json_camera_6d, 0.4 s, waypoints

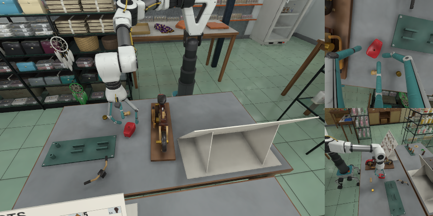R -190 58 705, 0 72 70, -98 -15 15, 56, tips 0 -67 200, 16 9 200, -15 9 199. Base. Camera 1411, 0 -72 -69
{"arm": {"position": [-0.190, 0.058, 0.705], "rotation": [-0.210, 0.679, -0.703, -0.978, -0.147, 0.150], "gripper": 0.056, "thumb": [0.000, -0.067, 0.200], "index": [0.016, 0.009, 0.200], "middle": [-0.015, 0.009, 0.199]}, "base": [0.000, 0.000, 0.000]}

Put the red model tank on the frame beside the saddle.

{"arm": {"position": [-0.187, 0.097, 0.742], "rotation": [-0.210, 0.680, -0.702, -0.978, -0.148, 0.149], "gripper": 0.055, "thumb": [0.000, -0.067, 0.200], "index": [0.015, 0.009, 0.200], "middle": [-0.015, 0.009, 0.199]}, "base": [0.000, 0.000, 0.000]}
